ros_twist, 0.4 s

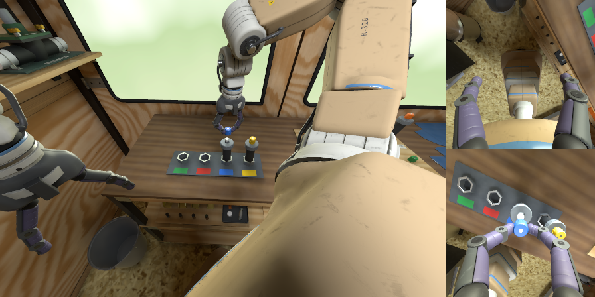R 331 -421 200, 12 -8 -99, -54 -84 0, 17, tips 0 -17 145, 0 16 146. L 347 -2 253, 0 0 -100, 0 -100 0, 126, tips 0 75 146, 0 -74 147. Base. Head -52 45. Camera 78 -67 540, 43 -56 -71, -79 -62 0

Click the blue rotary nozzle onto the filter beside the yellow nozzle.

right_twist: {linear: {x: 0.004, y: -0.003, z: -0.022}, angular: {x: 0.00, y: 0.00, z: 0.00}}
right_gripper: {position: 0.002}
right_thumb: {thumb_x: 0.000, thumb_y: 0.000, thumb_z: 0.000}
right_index: {index_x: 0.000, index_y: 0.000, index_z: 0.000}
left_twist: {linear: {x: -0.001, y: 0.000, z: 0.000}, angular: {x: 0.00, y: 0.00, z: 0.00}}
left_gripper: {position: 0.126}
left_thumb: {thumb_x: 0.000, thumb_y: 0.000, thumb_z: 0.000}
left_index: {index_x: 0.000, index_y: 0.000, index_z: 0.000}
cmd_vel: {linear: {x: 0.000, y: 0.000}, angular: {z: 0.000}}
head: {pan: 0.00, tilt: 0.00}
